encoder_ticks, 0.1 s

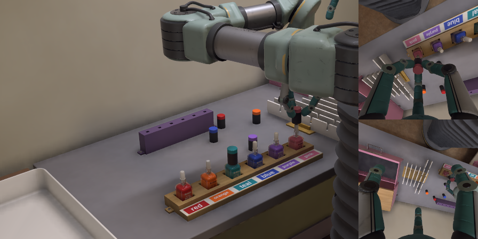R joints 108 32 -80 107 -117 131 121, 433 -131 300, 0 0 -100, 0 100 0, 142, tips 0 -82 147, 71 41 147, -71 41 147. L joints 89 26 -89 118 -126 111 163, 408 70 118, 0 0 -100, -31 95 0, 19, tips 0 17 146, 15 -9 146, -16 -9 146. Torso joints 308. Base. Camera -531 749 616, 85 -34 -41, -40 -91 -6
3281,2415,1141,3260,721,3540,3422,142,0,-82,147,71,41,147,-71,41,147,3066,2342,1040,3386,612,3316,3906,19,0,17,146,15,-9,146,-16,-9,146,308,0,0,2048

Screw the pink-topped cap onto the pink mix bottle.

3281,2415,1141,3260,721,3540,3422,142,0,-82,147,71,41,147,-71,41,147,3045,2341,1028,3386,591,3303,3914,4,0,15,145,14,-8,145,-14,-8,145,308,0,0,2048
